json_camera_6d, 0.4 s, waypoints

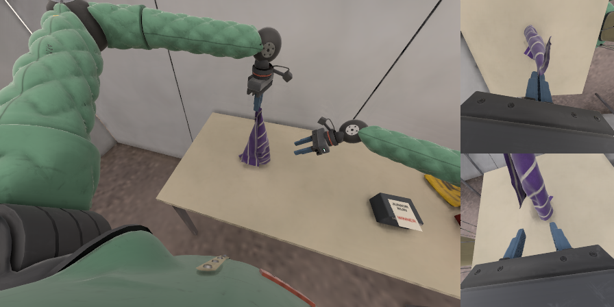R 309 -26 705, -72 27 64, 29 -72 63, 50. L 108 -185 616, 0 65 76, -56 63 -54, 2. Base. Head 17 49. Camera 710, 0 -65 -76
{"right": {"position": [0.309, -0.026, 0.705], "rotation": [-0.632, -0.638, -0.440, 0.294, -0.722, 0.627], "gripper": 0.050}, "left": {"position": [0.108, -0.185, 0.616], "rotation": [0.828, 0.423, -0.369, -0.561, 0.628, -0.539], "gripper": 0.002}, "base": [0.000, 0.000, 0.000], "head": [0.299, 0.849]}

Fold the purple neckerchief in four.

{"right": {"position": [0.308, -0.026, 0.706], "rotation": [-0.639, -0.634, -0.436, 0.294, -0.725, 0.624], "gripper": 0.050}, "left": {"position": [0.108, -0.230, 0.549], "rotation": [0.826, 0.425, -0.371, -0.564, 0.623, -0.542], "gripper": 0.003}, "base": [0.000, 0.000, 0.000], "head": [0.297, 0.849]}
